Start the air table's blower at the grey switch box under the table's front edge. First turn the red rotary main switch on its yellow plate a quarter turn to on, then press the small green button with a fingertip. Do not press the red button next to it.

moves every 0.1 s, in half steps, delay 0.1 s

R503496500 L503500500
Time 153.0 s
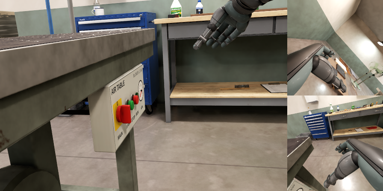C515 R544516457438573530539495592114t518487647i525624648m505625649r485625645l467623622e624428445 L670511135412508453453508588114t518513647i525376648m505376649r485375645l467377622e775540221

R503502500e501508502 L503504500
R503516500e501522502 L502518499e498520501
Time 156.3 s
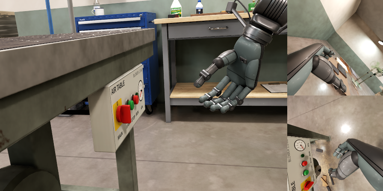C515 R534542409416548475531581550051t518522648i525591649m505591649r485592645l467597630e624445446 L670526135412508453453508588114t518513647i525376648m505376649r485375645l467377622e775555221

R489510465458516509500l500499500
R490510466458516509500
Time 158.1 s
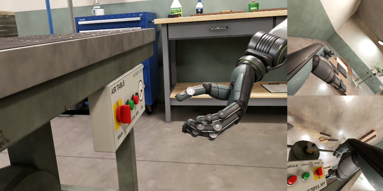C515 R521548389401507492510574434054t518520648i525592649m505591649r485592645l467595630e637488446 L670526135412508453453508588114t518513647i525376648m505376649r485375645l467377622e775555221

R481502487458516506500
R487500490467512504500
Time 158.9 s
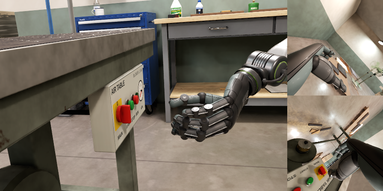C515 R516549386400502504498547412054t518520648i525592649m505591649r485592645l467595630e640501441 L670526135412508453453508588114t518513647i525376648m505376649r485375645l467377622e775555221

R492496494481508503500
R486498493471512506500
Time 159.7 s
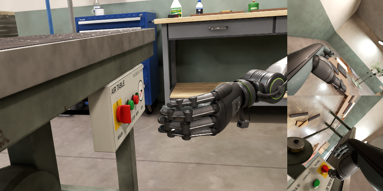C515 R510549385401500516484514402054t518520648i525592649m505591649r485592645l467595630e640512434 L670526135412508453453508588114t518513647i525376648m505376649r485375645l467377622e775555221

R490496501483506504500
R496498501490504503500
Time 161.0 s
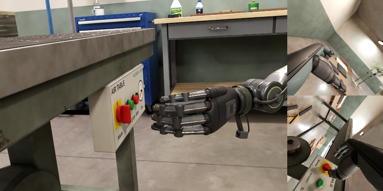C515 R508549386402500521479500402054t518520648i525592649m505591649r485592645l467595630e639517430 L670526135412508453453508588114t518513647i525376648m505376649r485375645l467377622e775555221

hold
R488494502i500499499r500499500l500499500
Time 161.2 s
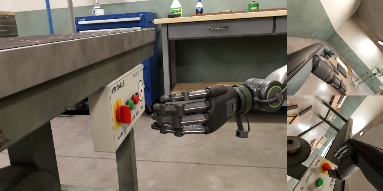C515 R508549386402500521479500402054t518520648i525592649m505591649r485592645l467595630e639517430 L670526135412508453453508588114t518513647i525376648m505376649r485375645l467377622e775555221

R473490505t500504500i500495499m500497500r500496500l500496500
R452488508i500495500m500496500r500495500l500495500
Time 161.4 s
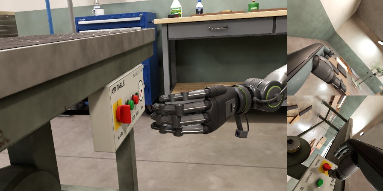C515 R506548386402500521479500402052t518520648i525590649m505591649r485591645l467593630e638516430 L670526135412508453453508588114t518513647i525376648m505376649r485375645l467377622e775555221

R441488510t500504500m500496500r500495500l500495500
R439490512t500504500i500496500m500496500r500495500l500495500
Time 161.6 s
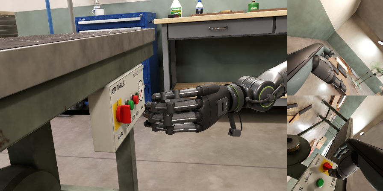C515 R502548387402500521479500402047t518523648i525587649m505588649r485588645l467591630e636516429 L670526135412508453453508588114t518513647i525376648m505376649r485375645l467377622e775555221

R445492512i500495500m500496500r500495500l500495500
R458496509t500504500m500496500r500495500l500495500
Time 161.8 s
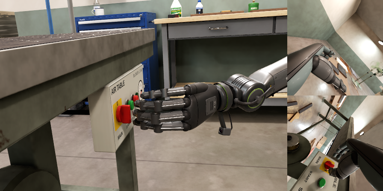C515 R496547388402500521479500402041t518526648i525584649m505585649r485584645l467587630e630516426 L670526135412508453453508588114t518513647i525376648m505376649r485375645l467377622e775555221

R470496507t500504500i500496500m500496500r500495500l500495500
R481498505t500504500i500496500m500496500r500495500l500495500
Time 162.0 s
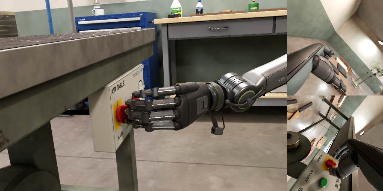C515 R493547389402500521479500402038t518527648i525582649m505583649r485582645l467584630e628517425 L670526135412508453453508588114t518513647i525376648m505376649r485375645l467377622e775555221

R488496502t500504500i500496500m500496500r500495500l500495500
Rt500504500i500496500m500496500r500495500l500495500
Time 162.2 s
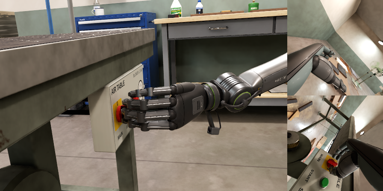C515 R491547389402500521479500402033t518529648i525580649m505581649r485579645l467581630e627517424 L670526135412508453453508588114t518513647i525376648m505376649r485375645l467377622e775555221

Rt500504500i500496500m500496500r500495500l500495500
Rt500504500i500496500m500496500r500495500l500495500
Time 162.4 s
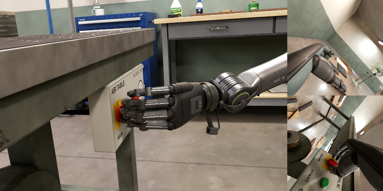C515 R491547389402500521479500402028t518532648i525577649m505578649r485576645l467578630e626517424 L670526135412508453453508588114t518513647i525376648m505376649r485375645l467377622e775555221

Rt500504500i500496500m500496500r500495500l500495500
Rt500504500i500495500m500496500r500495500l500495500
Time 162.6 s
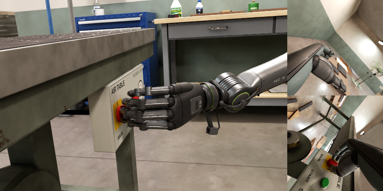C515 R491547389402500521479500402023t518534648i525575649m505576649r485573645l467575630e626517423 L670526135412508453453508588114t518513647i525376648m505376649r485375645l467377622e775555221

Rt500505500i500495500m500496500r500495500l500495500
Rt499505500i500495500m500496500r500495500l500495500
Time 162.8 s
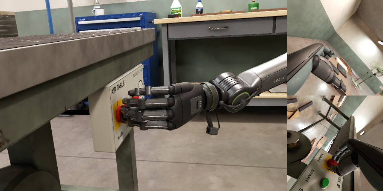C515 R491547389402500521479500402017t518537648i525571649m505573649r485569645l467571630e626517423 L670526135412508453453508588114t518513647i525376648m505376649r485375645l467377622e775555221

R503496500498500501500t499505500i500495500m500496500r500495500l500495500
R503496500487500503500t500505500i500495500m500496500r500495500l500495500
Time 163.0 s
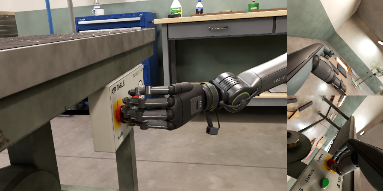C515 R491547389402500521479500402012t518540648i525569649m505571649r485566645l467568630e626517423 L670526135412508453453508588114t518513647i525376648m505376649r485375645l467377622e775555221

R501498502471500506500t500505500i500495500m500496500r500496500
R500498500452500511500t500503500i500500499m500496500
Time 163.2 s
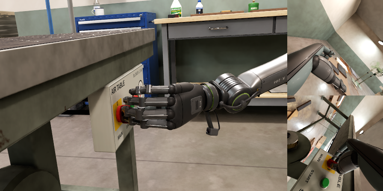C515 R491547389402500521479496402008t518542648i525567650m505569649r485563645l467565630e626517423 L670526135412508453453508588114t518513647i525376648m505376649r485375645l467377622e775555221

R500498500436500514500t501506498i500496498m500499499
R501496502428500516500t503517494i499491497m500496498
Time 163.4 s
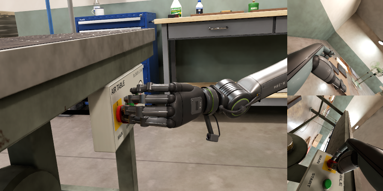C515 R491547389402501521480480404008t517542649i525566649m505569650r485562645l467564630e626519421 L670526135412508453453508588114t518513647i525376648m505376649r485375645l467377622e775555221

R501496502422502518500t505526489i499486495m500492496
R501496502417502519500t506527489m500489495
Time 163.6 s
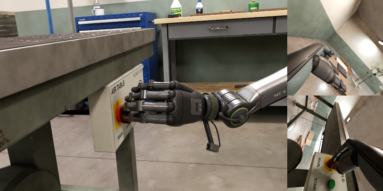C515 R491547389402501520482453414006t516544648i525564649m505571650r485562645l467564630e625525415 L670526135412508453453508588114t518513647i525376648m505376649r485375645l467377622e775555221

R502496499417502519500t506527489i499487495m500488495
R502496499417502519500
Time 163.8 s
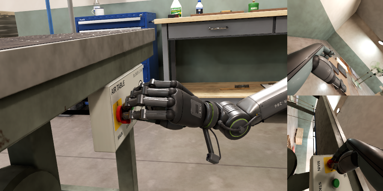C515 R491547389402501520484437424006t516544648i525564649m505570649r485562645l467564630e624527412 L670526135412508453453508588114t518513647i525376648m505376649r485375645l467377622e775555221

R502496499417502519500i499486494
R502496499417502519500
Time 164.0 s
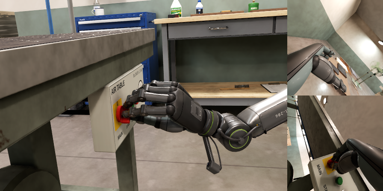C515 R491547389402501520487420442005t516544648i524565649m504569649r485562645l467564630e623530407 L670526135412508453453508588114t518513647i525376648m505376649r485375645l467377622e775555221

R502496499417502519500
R502496499422502518500
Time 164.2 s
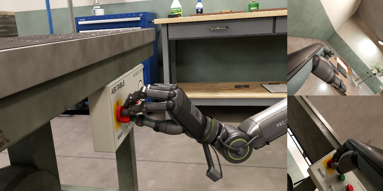C515 R491547389402501520492407464005t516544648i524564649m504569649r485562645l467564630e621533401 L670526135412508453453508588114t518513647i525376648m505376649r485375645l467377622e775555221

R502496499428502516500
R502496499439502514500
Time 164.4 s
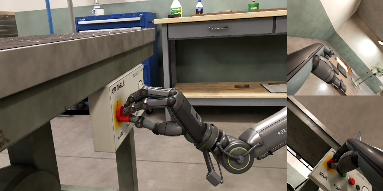C515 R491547389402500520497401487005t516544648i524564649m504569649r485562645l467564630e619535395 L670526135412508453453508588114t518513647i525376648m505376649r485375645l467377622e775555221

R500496497452502511500
R500496497472500507500
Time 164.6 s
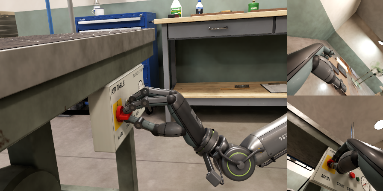C515 R491547390402500521502400508005t518544648i524565649m504568649r485562645l467564630e617537389 L670526135412508453453508588114t518513647i525376648m505376649r485375645l467377622e775555221

R502496496487500503500
hold
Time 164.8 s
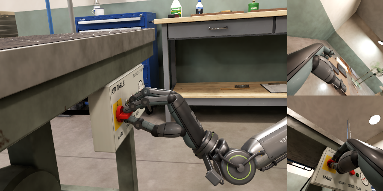C515 R491547390402500520503401513005t517544648i524565649m504568649r485562645l467564630e616537388 L670526135412508453453508588114t518513647i525376648m505376649r485375645l467377622e775555221

hold
hold
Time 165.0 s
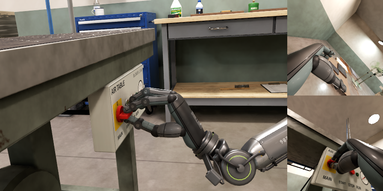C515 R491547390402500521503401514005t517544648i524565649m504569649r485562645l467564630e616538388 L670526135412508453453508588114t518513647i525376648m505376649r485375645l467377622e775555221

Rt503514495i500492497m501496498
R503494497t501500500i500499500m500499500
R505494496t500499500i500501500m500501500r500501500l500501500
R509496495
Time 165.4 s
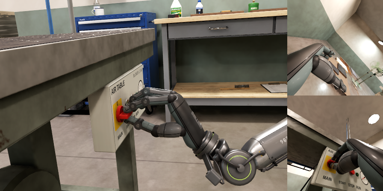C515 R491547390402500521503401514008t517542648i525566649m504569649r485562645l467564630e616538388 L670526135412508453453508588114t518513647i525376648m505376649r485375645l467377622e775555221

R522498495t500500499i500501500m500501500r500502500l500502500
R537500495500500497500i500502500m500502500r500502500l500502500
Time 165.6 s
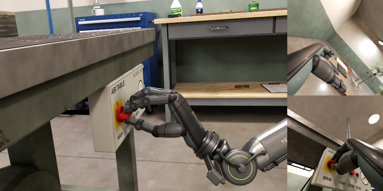C515 R492547389402500521503401514009t516541648i525566649m504570649r485562645l467565630e617538388 L670526135412508453453508588114t518513647i525376648m505376649r485375645l467377622e775555221

R558504501501500492500t501496500i500505500m500505500r500506500l500506500
R573510509500498482500t501493501i500510500m500508500r500508499l500507500
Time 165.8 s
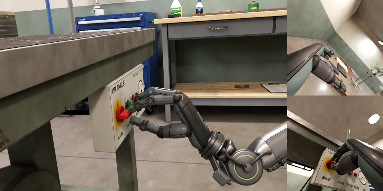C515 R495547389402501521502401514010t517541647i525567649m504571649r485564645l467567630e620539390 L670526135412508453453508588114t518513647i525376648m505376649r485375645l467377622e775555221

R571516519501498470500t501493501i500509500r500513500l500511500
R560518528502496462500m500503500l500509500
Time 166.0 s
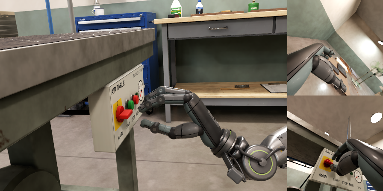C515 R501549390402507521496401514020t517537648i525574649m504576649r485569644l467572630e627540395 L670526135412508453453508588114t518513647i525376648m505376649r485375645l467377622e775555221

R544522534503496456500l500507500
R533526540501496455500r500502500
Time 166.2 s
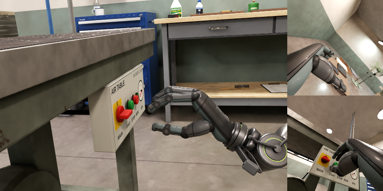C515 R506551392404519520484402513025t518534648i525577649m504578649r485577645l467578630e635539403 L670526135412508453453508588114t518513647i525376648m505376649r485375645l467377622e775555221

R523530546501496455500
R515534552501496455500
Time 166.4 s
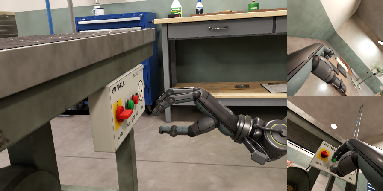C515 R509555396407532519470405513026t518534648i525577649m504578649r485578645l467580630e640536410 L670526135412508453453508588114t518513647i525376648m505376649r485375645l467377622e775555221

R508534553502496462500
R504530549501496470500
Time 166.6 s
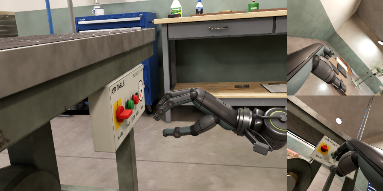C515 R510559401412544518458410512026t518534648i525577649m504578649r485578645l467580630e643532417 L670526135412508453453508588114t518513647i525376648m505376649r485375645l467377622e775555221

R501518533500498482500
hold
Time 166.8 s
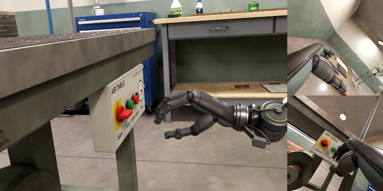C515 R510562405416551517450414511026t518534648i525577649m504578649r485578645l467580630e643529421 L670526135412508453453508588114t518513647i525376648m505376649r485375645l467377622e775555221

hold
hold
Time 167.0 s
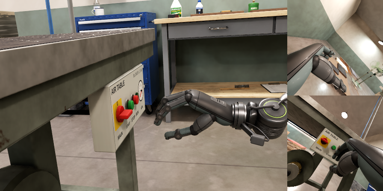C515 R510563406417553517448415511026t518534648i525577649m504578649r485578645l467580630e643527422 L670526135412508453453508588114t518513647i525376648m505376649r485375645l467377622e775555221

hold
Rt505502500i501506501m500501500
Rt533517496i502530501m500514504r499507502l500501500
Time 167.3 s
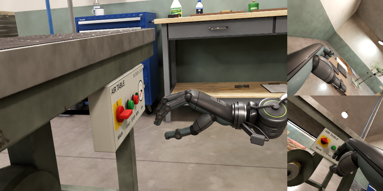C515 R510562406417553517448415511026t518534648i525577649m504578649r485578645l467580630e643527423 L670526135412508453453508588114t518513647i525376648m505376649r485375645l467377622e775555221

Rt555539481i504560491m500554503r498532503l496514500
Rt554559462i505572476m500576491r495567492l490535494
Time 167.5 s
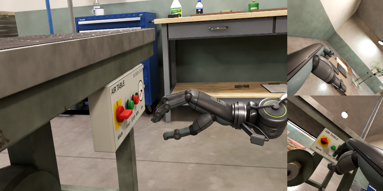C515 R510562406417553517448415511032t539542648i526596651m504587652r485582646l467581630e643527423 L670526135412508453453508588114t518513647i525376648m505376649r485375645l467377622e775555221

Rt524567450i505560467m501581471r495579474l487551482
Rt496554455m501548474r497554473l490545477
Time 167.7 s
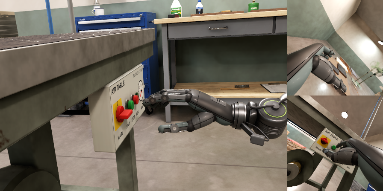C515 R510562406417553517448415511047t581581622i530647636m504643649r481629645l460605628e643527423 L670526135412508453453508588114t518513647i525376648m505376649r485375645l467377622e775555221

Rt483531475i501514487r499524482l496527482
Rt488510494i501502498m501502498l500509492
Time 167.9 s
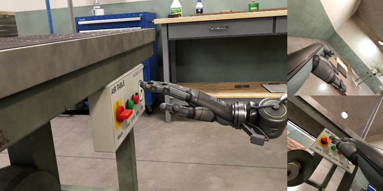C515 R510562406417553517448415511037t576617592i532667619m505675629r480665624l453637611e643527423 L670526135412508453453508588114t518513647i525376648m505376649r485375645l467377622e775555221

Rt495497506i501493507m500469519r501490508l500500499
Rt493486516i502477520m501405515r504435524l503472516
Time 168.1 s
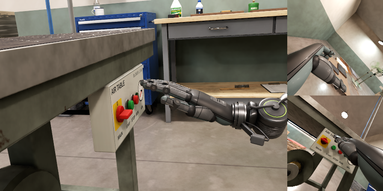C515 R510562406417553517448415511032t569622589i532668618m505675629r479667621l454641607e643527423 L670526135412508453453508588114t518513647i525376648m505376649r485375645l467377622e775555221

Rt484479520i502471522m501378468r507386493l513423509
Rt474477516i502477515m501412429r507396444l520408470
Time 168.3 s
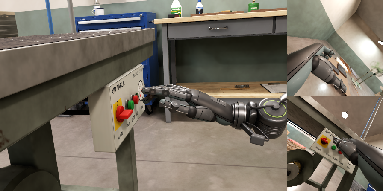C515 R510562406417553517448415511000t563614601i533654631m506608650r483626643l455624618e643527423 L670526135412508453453508588114t518513647i525376648m505376649r485375645l467377622e775555221

Ri501488507r502446427l514438445
Rt487492503i500490504r501489458l509481451
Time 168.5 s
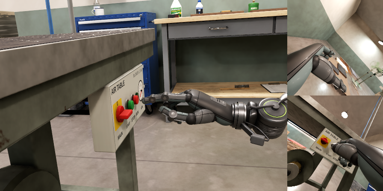C515 R510563406417553517448415511000t546599611i534639641m506547591r486545598l468549600e643527423 L670526135412508453453508588114t518513647i525376648m505376649r485375645l467377622e775555221

Rt497497501m500500493r501500490
Rt499498500i500495502m500500497r500501495l501501494
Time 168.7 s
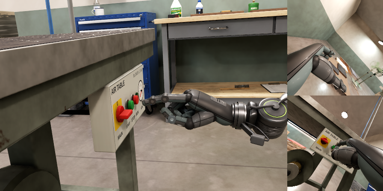C515 R510562406417553518448415511000t539595613i534633643m506548578r488543574l473544569e643527423 L670526135412508453453508588114t518513647i525376648m505376649r485375645l467377622e775555221

R496498501l501501498
R485500504t500499500r500501497
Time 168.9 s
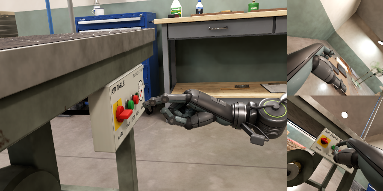C515 R510563406417553517448415511000t539594613i534631644m506548576r488544572l474545566e643527423 L670526135412508453453508588114t518513647i525376648m505376649r485375645l467377622e775555221

R477500506t500499500r500500499
R471498506
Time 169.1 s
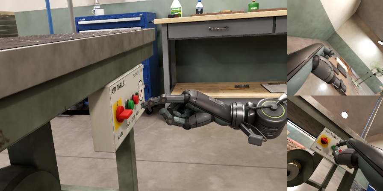C515 R509563406417553517448415511000t539593613i534631644m506548576r488545570l474545565e642527422 L670526135412508453453508588114t518513647i525376648m505376649r485375645l467377622e775555221

R471496506
R477496506
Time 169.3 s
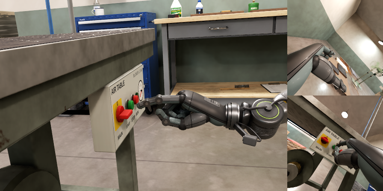C515 R506563407417553517448415511000t539593612i534631644m506548576r488545570l474545565e640527421 L670526135412508453453508588114t518513647i525376648m505376649r485375645l467377622e775555221

R484496503
hold
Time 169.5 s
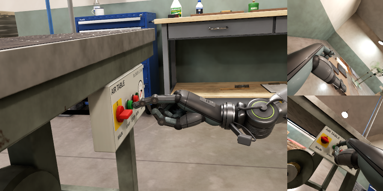C515 R504563407417553517448415511000t539593613i534630644m506548576r488545570l474545565e638527420 L670526135412508453453508588114t518513647i525376648m505376649r485375645l467377622e775555221

R496498501
hold
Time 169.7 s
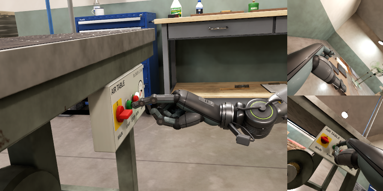C515 R503563408417553517448415511000t539593613i535630645m506548576r488545570l474545565e637527420 L670526135412508453453508588114t518513647i525376648m505376649r485375645l467377622e775555221

Ri500502500
hold
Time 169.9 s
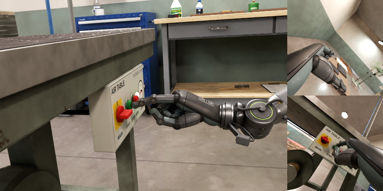C515 R503563408417552517449415511000t539593613i534630645m506548576r488545570l474545565e637527420 L670526135412508453453508588114t518513647i525376648m505376649r485375645l467377622e775555221

R503498500
R516498497
